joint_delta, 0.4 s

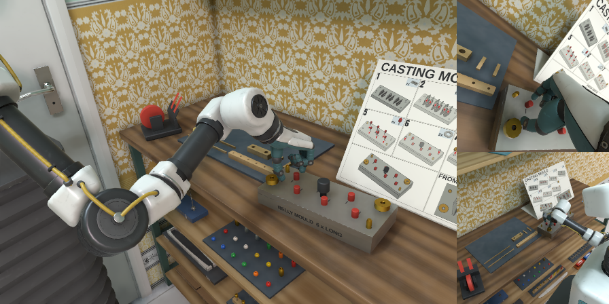R joints 11 40 102 22 -73 28, 496 -467 68, 3 -3 -100, 94 -35 4, 24, tips 17 21 125, 14 75 126, 7 44 74, -10 40 66, -21 39 59. Torso joints 332. Base. Camera -99 -854 522, 63 61 -48, 65 -75 -10

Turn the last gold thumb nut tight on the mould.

R494609451846592125527t513472498i501497500m500500500r500500500l499500500 B500501501
